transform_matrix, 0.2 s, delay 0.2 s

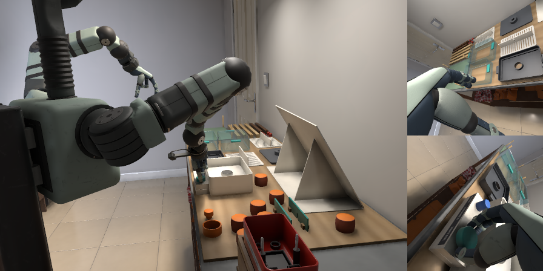R 478 -35 63, 9 -11 -99, 73 68 -1, 31, tips 13 17 104, 20 61 105, 5 60 105, -9 36 47. L 498 261 351, 0 0 -100, -100 0 0, 81, tips 13 11 103, 20 -89 104, 6 -89 105, -8 -33 56. Base. Camera -257 -762 462, 70 67 -23, 68 -73 -6
right matrix: -0.676 0.732 0.085 0.478 0.724 0.681 -0.105 -0.035 -0.135 -0.009 -0.991 0.063; gripper: 0.031; thumb: 0.013 0.017 0.104; index: 0.020 0.061 0.105; middle: 0.005 0.060 0.105; ring: -0.009 0.036 0.047
left matrix: 0.000 -1.000 -0.002 0.498 -1.000 0.000 -0.001 0.261 0.001 0.002 -1.000 0.351; gripper: 0.081; thumb: 0.013 0.011 0.103; index: 0.020 -0.089 0.104; middle: 0.006 -0.089 0.105; ring: -0.008 -0.033 0.056
base: 0.000 0.000 0.000

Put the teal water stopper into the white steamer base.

right matrix: -0.676 0.732 0.085 0.478 0.724 0.681 -0.106 -0.036 -0.136 -0.010 -0.991 0.062; gripper: 0.039; thumb: 0.013 0.013 0.104; index: 0.020 0.067 0.105; middle: 0.005 0.063 0.105
left matrix: 0.000 -1.000 -0.001 0.498 -1.000 0.000 0.000 0.261 0.000 0.001 -1.000 0.351; thumb: 0.013 0.010 0.103; index: 0.019 -0.089 0.104
